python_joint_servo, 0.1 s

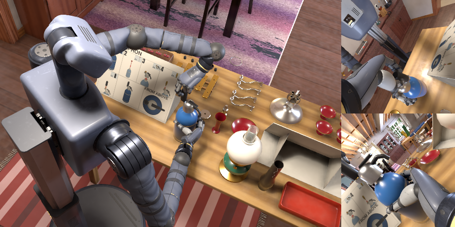R joints 3 25 -38 87 -142 -10 -110, 520 -56 143, 37 92 -13, 93 -37 1, 94, tips 16 -11 123, 21 97 125, 4 97 125, -12 96 122, -27 92 108. L joints 87 -6 -96 42 115 -113 -141, 517 -10 308, 0 -1 -100, 98 -22 0, 18, tips 15 -30 124, 24 -62 125, 5 -64 125, -11 -43 56, -22 -42 51. Torso joints 827. Base. Camera -195 -606 1392, 43 40 -81, 75 -65 8
right.servo_j([0.055, 0.442, -0.662, 1.526, -2.472, -0.169, -1.921])
right.gripper.move(0.094)
right.move_thumb(0.016, -0.011, 0.123)
right.move_index(0.021, 0.097, 0.125)
right.move_middle(0.004, 0.097, 0.125)
right.move_ring(-0.012, 0.096, 0.122)
right.move_little(-0.027, 0.092, 0.108)
left.servo_j([1.518, -0.104, -1.674, 0.738, 2.003, -1.980, -2.460])
left.gripper.move(0.018)
left.move_thumb(0.015, -0.030, 0.124)
left.move_index(0.024, -0.062, 0.125)
left.move_middle(0.005, -0.064, 0.125)
left.move_ring(-0.011, -0.043, 0.056)
left.move_little(-0.022, -0.042, 0.051)
torso.move(0.827)
base.move(0.000, 0.000, 0.000)

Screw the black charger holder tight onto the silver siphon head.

right.servo_j([0.058, 0.445, -0.672, 1.517, -2.471, -0.169, -1.917])
right.gripper.move(0.079)
right.move_thumb(0.011, 0.017, 0.127)
right.move_index(0.020, 0.078, 0.126)
right.move_middle(0.004, 0.087, 0.125)
right.move_ring(-0.012, 0.092, 0.123)
right.move_little(-0.026, 0.091, 0.109)
left.servo_j([1.586, -0.182, -1.842, 0.746, 1.983, -2.011, -2.812])
left.gripper.move(0.003)
left.move_thumb(0.015, -0.049, 0.117)
left.move_index(0.022, -0.052, 0.122)
left.move_middle(0.005, -0.053, 0.120)
left.move_ring(-0.011, -0.043, 0.055)
left.move_little(-0.021, -0.042, 0.051)
base.move(0.000, 0.000, -0.001)
